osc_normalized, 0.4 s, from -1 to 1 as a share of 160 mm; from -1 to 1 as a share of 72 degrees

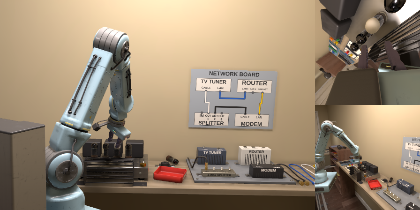R 485 117 176, 20 39 -90, -12 -90 -41, 37. Base. Camera -660 -702 546, 88 46 -15, 47 -88 3

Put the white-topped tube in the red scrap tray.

[0.104, 0.034, 0.028, -0.096, -0.319, 0.260, -0.02, 0.000, 0.000, 0.000]
